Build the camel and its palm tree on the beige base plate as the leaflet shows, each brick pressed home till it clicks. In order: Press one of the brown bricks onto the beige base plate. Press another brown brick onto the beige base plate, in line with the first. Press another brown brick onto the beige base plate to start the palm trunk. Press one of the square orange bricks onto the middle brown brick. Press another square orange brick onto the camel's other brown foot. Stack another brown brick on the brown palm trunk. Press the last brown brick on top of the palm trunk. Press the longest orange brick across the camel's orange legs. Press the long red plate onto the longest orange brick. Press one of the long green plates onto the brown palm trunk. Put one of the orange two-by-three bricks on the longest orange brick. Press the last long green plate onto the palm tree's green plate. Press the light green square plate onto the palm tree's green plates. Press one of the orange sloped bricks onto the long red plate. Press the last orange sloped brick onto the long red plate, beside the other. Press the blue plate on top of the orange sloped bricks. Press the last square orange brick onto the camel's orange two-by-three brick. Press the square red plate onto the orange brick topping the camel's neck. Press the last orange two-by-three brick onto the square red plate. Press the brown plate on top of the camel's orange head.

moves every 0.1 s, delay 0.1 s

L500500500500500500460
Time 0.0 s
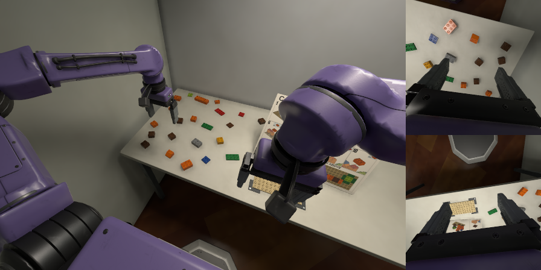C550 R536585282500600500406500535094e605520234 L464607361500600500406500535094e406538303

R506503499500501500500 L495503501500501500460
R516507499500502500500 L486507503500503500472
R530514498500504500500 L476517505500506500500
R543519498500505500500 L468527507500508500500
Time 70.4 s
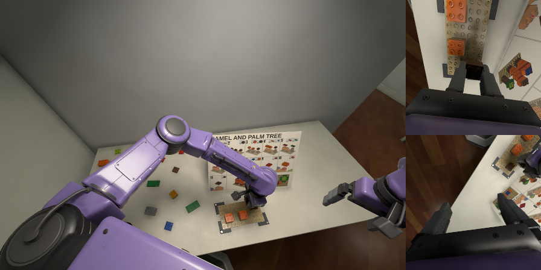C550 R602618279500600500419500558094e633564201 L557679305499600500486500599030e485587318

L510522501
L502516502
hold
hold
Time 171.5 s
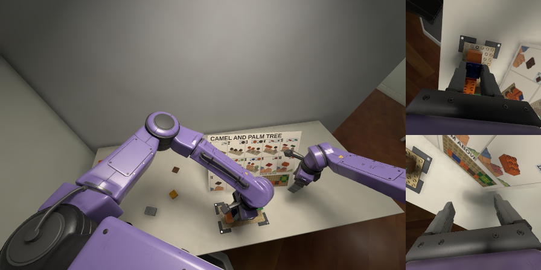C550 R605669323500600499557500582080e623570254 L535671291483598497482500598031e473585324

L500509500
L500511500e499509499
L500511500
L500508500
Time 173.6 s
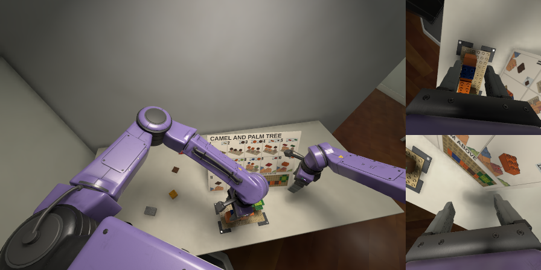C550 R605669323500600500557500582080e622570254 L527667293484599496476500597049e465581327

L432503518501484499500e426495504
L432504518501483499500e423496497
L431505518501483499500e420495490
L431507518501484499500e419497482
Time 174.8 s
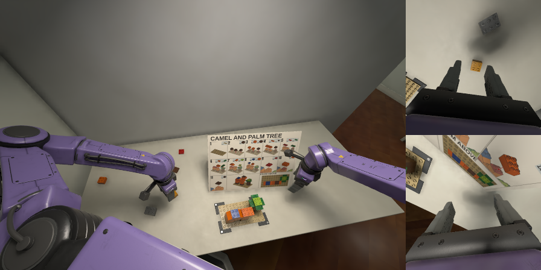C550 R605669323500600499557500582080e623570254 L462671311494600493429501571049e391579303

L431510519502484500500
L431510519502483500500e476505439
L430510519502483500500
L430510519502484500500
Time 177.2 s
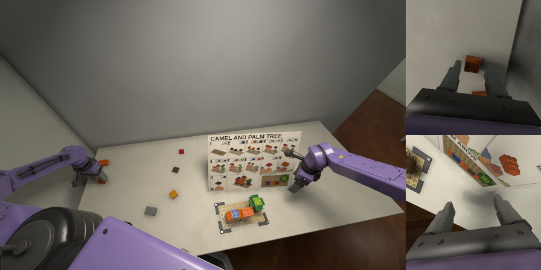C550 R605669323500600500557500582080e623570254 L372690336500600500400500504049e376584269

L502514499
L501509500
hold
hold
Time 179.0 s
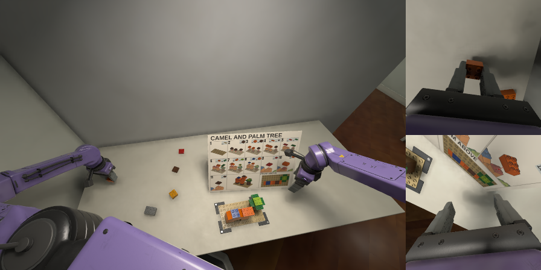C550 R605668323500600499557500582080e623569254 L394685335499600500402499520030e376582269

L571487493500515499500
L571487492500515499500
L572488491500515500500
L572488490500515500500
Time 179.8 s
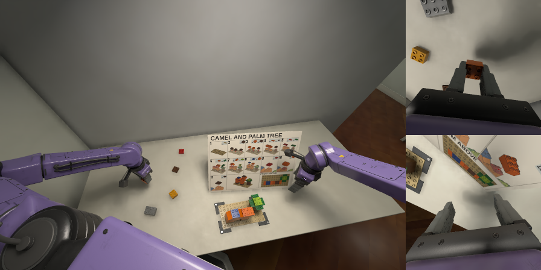C550 R605668323501600499557500582080e623569254 L440677330499600500414499552030e383580290

L570489486500515499500
L570489485500515500500
L570489483500515500500
L570490482500515500500e554493551
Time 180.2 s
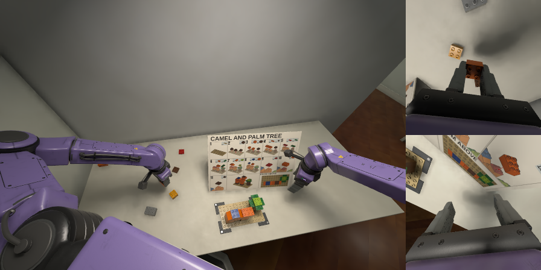C550 R605669323501600499557500582080e623570254 L464674325499600500424499565030e396577308

L570490481499515499500e559495545
L570491480499515499500e563497540
L570490479499516499500e565498534
L569491479500515499500
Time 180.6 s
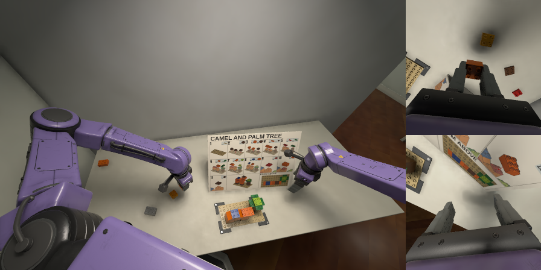C550 R605669323501600499557500582080e623570254 L486671319499600500437499577030e417575323

L569491477500515499500
L569491477500515499500e570500516
L569491476500515499500e570502510
L568492475500515499500e569504504
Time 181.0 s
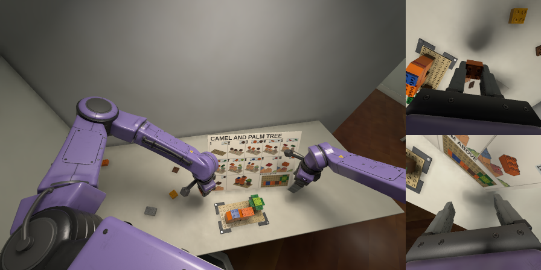C550 R605669323501600499557500582080e623570254 L509668312499600500451499587030e440575329

L568493474500515499500e567505500
L567494473500515499500e567506494
L567495472500515499500e563508489
L565496472500515499500e562510484
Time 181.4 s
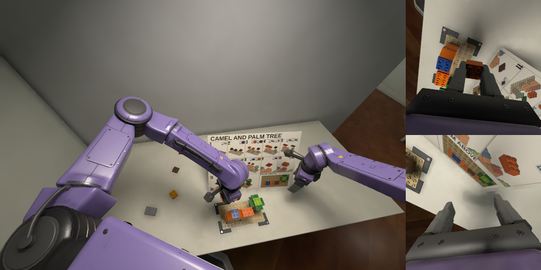C550 R605669323501600499557500582080e623570254 L531666303499600500467499594030e463576328

L556502476499513499500e552513483
L544508481499510499500e540516484
L526515490500506499500e523517489
L512518496
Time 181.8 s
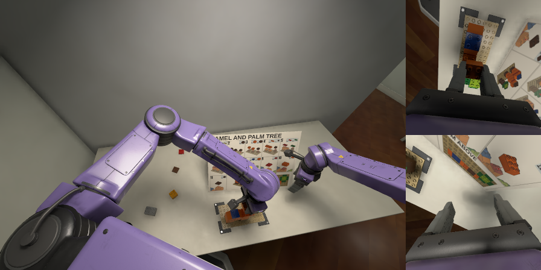C550 R605669323500600500557500582080e622570254 L549667295499600500481500598030e478581323

L503514500
L500508501
hold
hold
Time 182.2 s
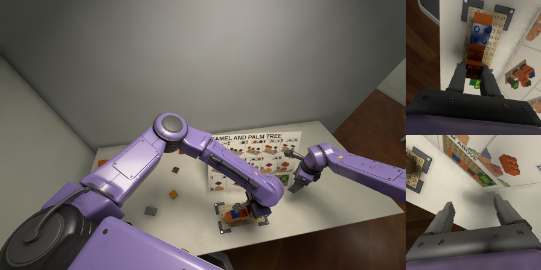C550 R605669323500600499557500582080e623570254 L551672294500600500482500598030e479584322

hold
L500501501
L500502501
L500504500
L500506500
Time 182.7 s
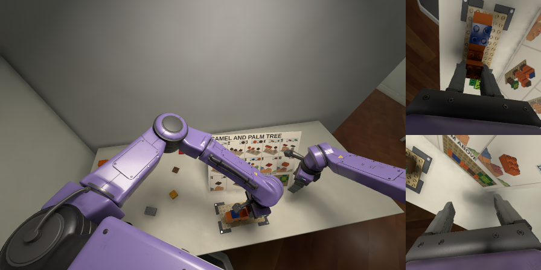C550 R605669323500600499557500582080e623570254 L551672295500600500482500598030e479584322

L500509500
L500511500
L500511500
L500508500
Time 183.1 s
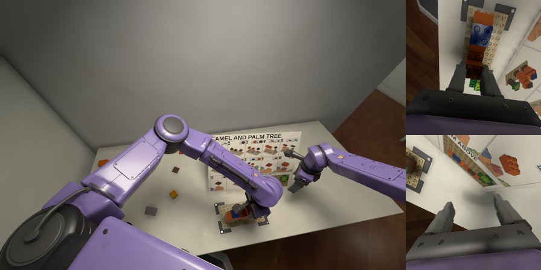C550 R605669323501600500557500582080e623570254 L551674295500600500482500598030e480585322

L500504500
L500501500
L500500500
hold
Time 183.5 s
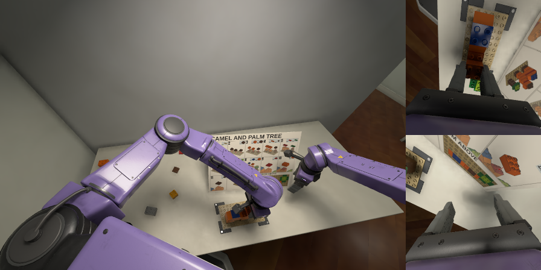C550 R605669323500600499557500582080e623570254 L551674295500600500482500598030e480584322

hold
L500500500500500500518
hold
hold
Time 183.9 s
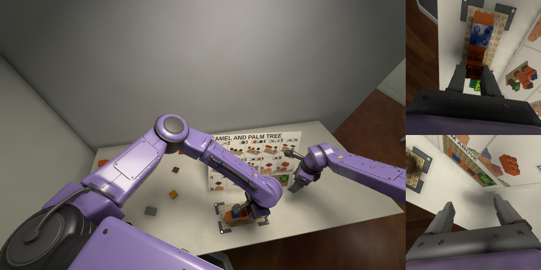C550 R605669323500600500557500582080e623570254 L551674294500600500482500598044e480584322

hold
L500498500
L500489500e497496502
L498478501e494491504
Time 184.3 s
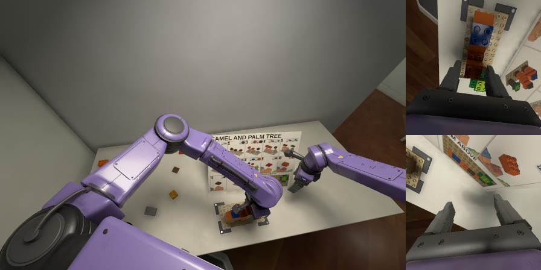C550 R605669323500600499557500582080e623570254 L551673294500600500482500598048e480584322

L489472503e484482509
L476472506e475481512
L459482512499501500500
L446492517
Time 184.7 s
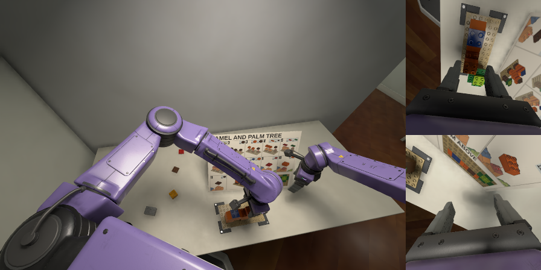C550 R605669323500600499557500582080e622570254 L547665296500600500482500598048e475580324

L437503522500502500500e440492516
L435507525e436497512
L436509528500502501500e434501507
L438509531e434501502
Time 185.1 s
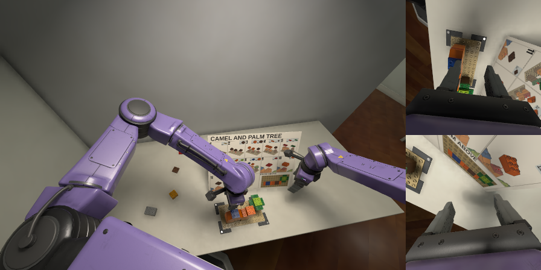C550 R605669323500600499557500582080e623570254 L525665304501600500484500599048e452576329

L440511535500502501500e436502497
L442512538500502501500e438502493
L445513541500502501500e442503489
L448513544e446505486
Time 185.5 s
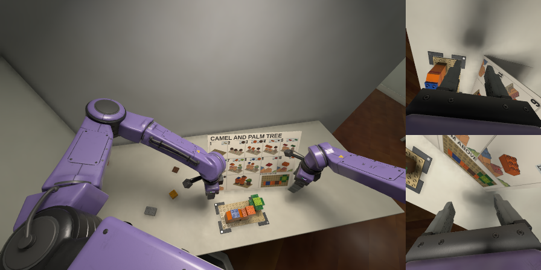C550 R605668323500600500557500582080e623569254 L508668314501600500486500599048e436576329

L451513548500502501500
L454514551
L457515553500502500500
L461515555
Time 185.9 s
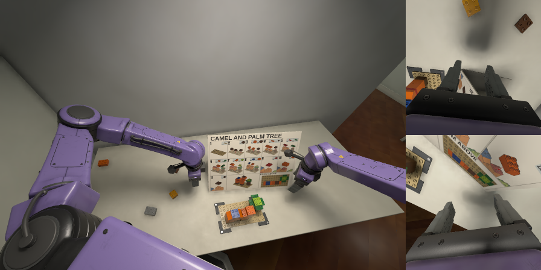C550 R605669323500600500557500582080e623570254 L492672330500600500488500599048e419578324

L465515558501502500500e485509492
L468515560
L471515561501502500500
L474516562
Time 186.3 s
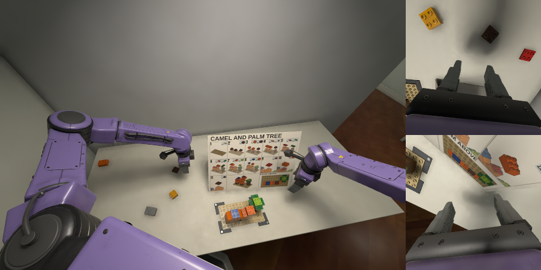C550 R605669323500600500557500582080e623570254 L479678351500600500491500600048e413581321

L479517564500502500500
L482517564e523517509
L486517557
L490516548501501500500
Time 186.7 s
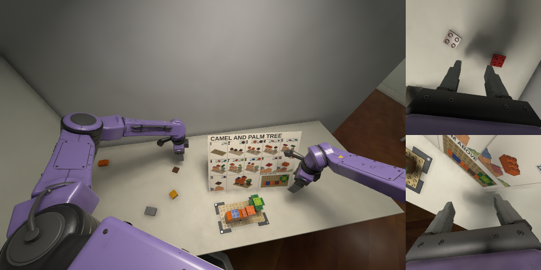C550 R605669323501600500557500582080e623570254 L473683370500600499492501600048e418584323

L494516533
L498515521
L500511509
hold
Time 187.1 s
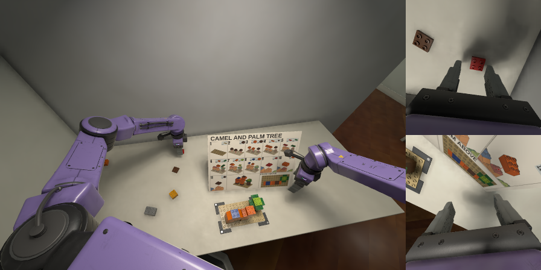C550 R605669323500600500557500582080e623570254 L470689381500600499493501600048e426590325

hold
hold
L500499503
L500499505500501500500
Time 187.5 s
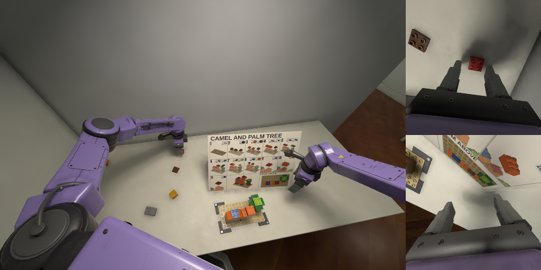C550 R605669323500600499557500582080e623570254 L470689381500600500493500600048e426590325

L500507505
L500515503
L500520501
L499517500
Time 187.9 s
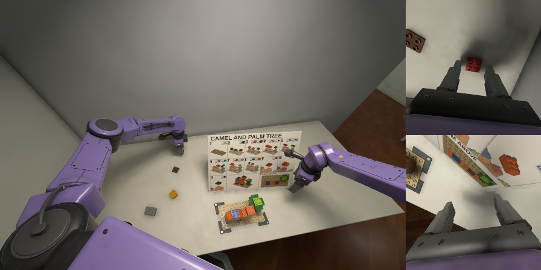C550 R605669323500600499557500582080e623570254 L470693383500600499494501600048e429593325

L500511500501500500500
hold
hold
hold
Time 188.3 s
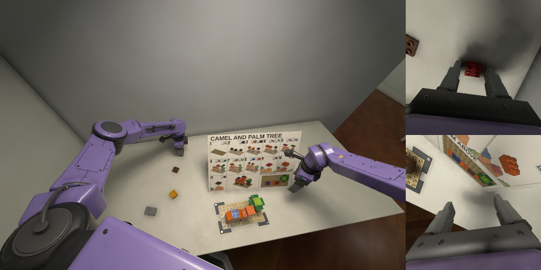C550 R605669323500600499557500582080e623570254 L470696383500600500494500600048e430594325

L500500500500500500460
L500500500500500500460
L500500500500500500460
L500500500500500500490
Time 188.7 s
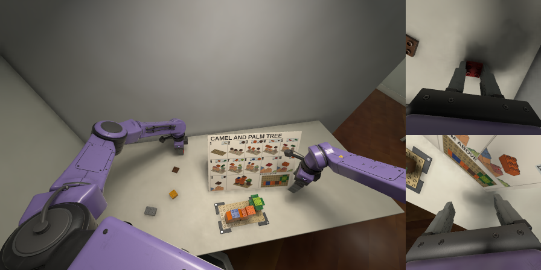C550 R605669323500600499557500582080e623570254 L470696383500600500494500600031e430594325

L500498499500500500490
L501492493500500500490
L502484485e482488498
L506479470500499500500e472482495
L509478457
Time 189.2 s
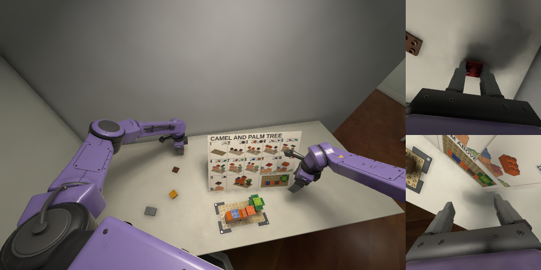C550 R605669323500600499557500582080e623570254 L471693380500600500494500600031e426591324

L513479444499498500500
L517480437
L521480433499498500500e481483494
L525481433e486486495
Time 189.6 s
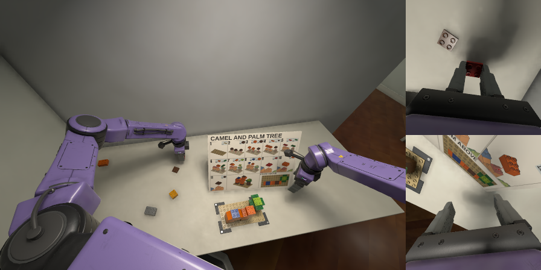C550 R605669323500600499557500582080e623570254 L475686363500600501492499600031e417583322

L528481434499498500500e494490498
L531482436e503491502
L536482438499498500500e512493506
L540483440499498500500e522493510
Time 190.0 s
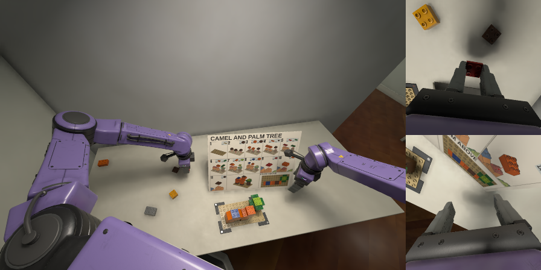C550 R605669323500600499557500582080e623570254 L485680341500600501490499599031e416580322

L543483443e530496512
L546484446499498500500e540496514
L550484449499498500500e547497514
Re502503497 L553485452500498500500e555497514
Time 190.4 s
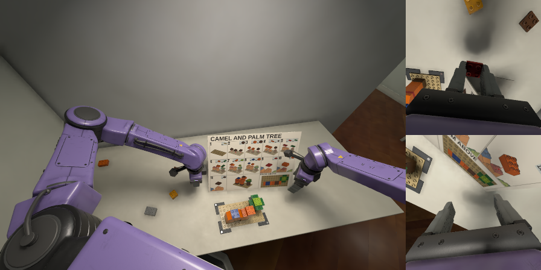C550 R605669323500600499557500582080e623570254 L499674323500600500488500599031e427579327

L557485456500498500500e560495511
L559487459500498500500e563497507
L562486463e565498502
L563488466499498500500e565500497
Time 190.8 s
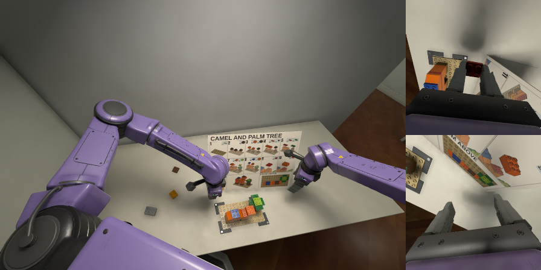C550 R605669323500600500557500582080e623570254 L517669308499600500485500599031e448577330

L565489469e567502491
L565491473500498499500e563503487
L561494478e557505484
L552498483e546506484
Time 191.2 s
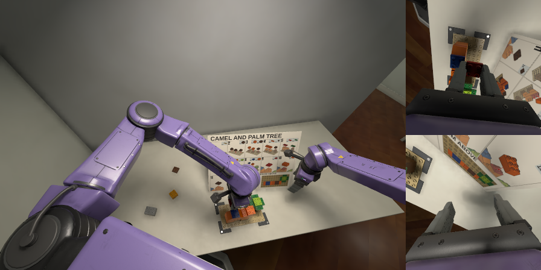C550 R605669323500600500557500582080e623570254 L539666298499600500483500599031e470579326

L536504489500499499500e532509487
L521508494
L509509499
hold
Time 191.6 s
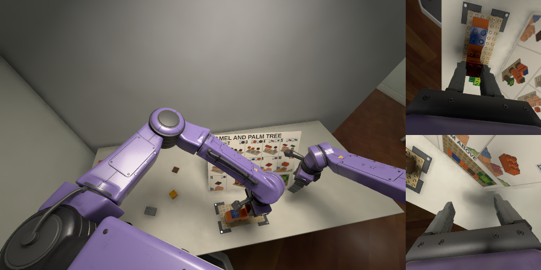C550 R605669323500600500557500582080e623570254 L550667294499600500482500598031e478581322

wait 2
L500500500
hold
L500501500
L500502500
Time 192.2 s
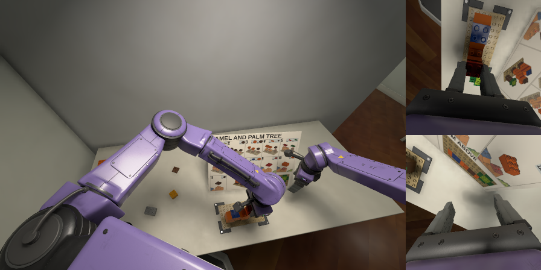C550 R605669323500600500557500582080e623570254 L551668295500600500482500598031e479581322

L500504500
L500505500
L500507500
L499510500
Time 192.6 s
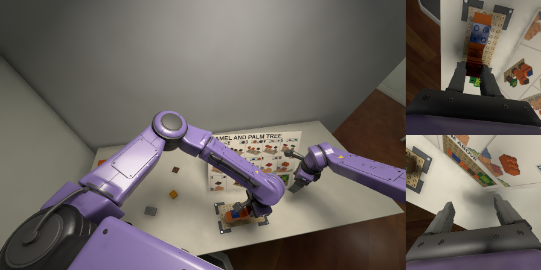C550 R605669323500600500557500582080e623570254 L551669295500600500482500598031e479582322

L500511500
hold
L500506500
L500502500
